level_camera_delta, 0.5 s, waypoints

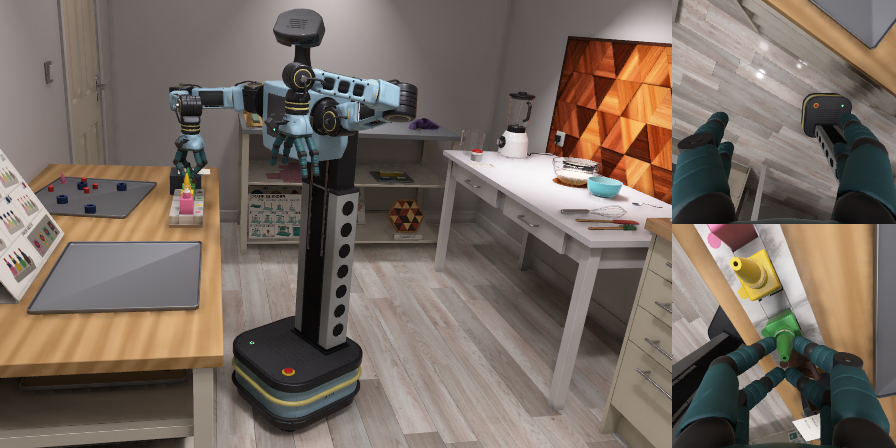R -447 517 1875, 0 100 0, -97 0 24, 14, tips 18 -14 131, 19 16 131, -19 8 128, -19 -6 128. L -81 359 1436, 0 100 0, -66 0 76, 112, tips 19 66 131, 19 -66 131, -19 -66 131, -19 66 131. Base. Camera 1482, 2 33 94, 100 -7 0

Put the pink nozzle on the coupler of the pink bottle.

R499465500500500500543t500478500i500521500m500527503r500471503 L500500500500500500500 B500500500
